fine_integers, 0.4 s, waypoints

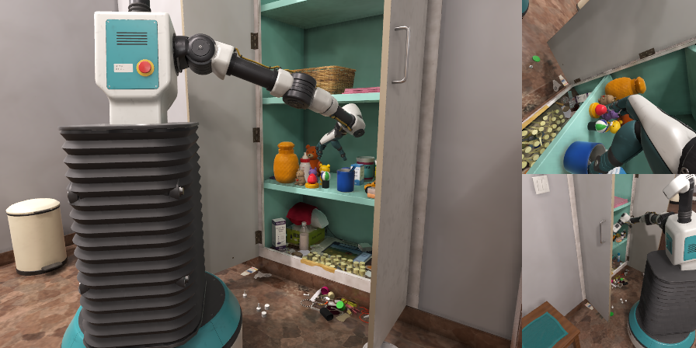R 361 -706 653, 33 -27 -90, 65 76 1, 96, tips 15 -12 123, 21 104 125, 4 107 126, -13 107 122, -27 101 104. Camera -1030 -253 860, 98 -10 -19, -11 -99 -2
36121,-70624,65285,9510,25452,-2035,9600,1470,-1204,12269,2079,10410,12476,393,10663,12554,-1251,10738,12169,-2739,10113,10395

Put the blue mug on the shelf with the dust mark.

35715,-70173,65522,9030,25576,-1597,9600,1479,-1256,12286,2080,10596,12452,399,10714,12544,-1239,10737,12145,-2811,10416,10222
